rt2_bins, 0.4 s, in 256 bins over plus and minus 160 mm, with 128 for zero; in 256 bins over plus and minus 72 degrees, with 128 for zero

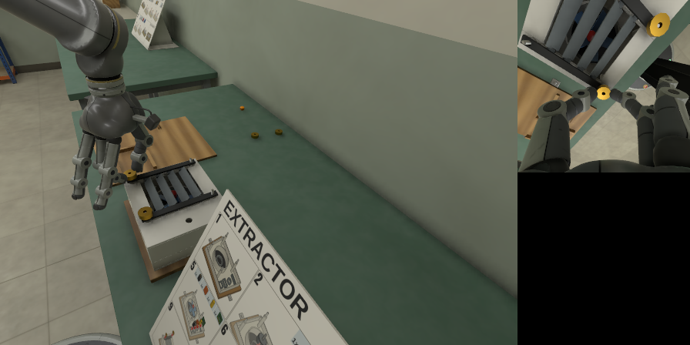R 408 141 117, -3 -2 -100, -87 -49 4, 21, tips 0 -23 175, 30 102 174, 0 21 178, -30 100 175. Base. Camera 344 -406 511, 48 62 -63, 81 -58 5

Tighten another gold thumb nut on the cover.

0 129 128 128 128 128 121 245 128 128 128 128 128 128 128 128 128 128 128 128 128 128 128
